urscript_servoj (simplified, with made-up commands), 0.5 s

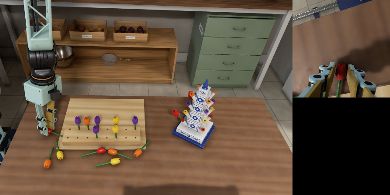R joints 25 55 137 -134 12 135, 451 -253 32, -11 -12 -99, 41 90 -16, 29. Torso joints 268. Base. Camera 792 -1002 870, 8 74 -66, 100 -6 5
servoj([0.4346, 0.9539, 2.3901, -2.3388, 0.2178, 2.3530])
rq_move(212)
set_torso([0.268])
set_base([0.000, 0.000, 0.0000])

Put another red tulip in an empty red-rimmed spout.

servoj([0.4345, 0.9537, 2.3890, -2.3338, 0.2168, 2.3480])
rq_move(230)
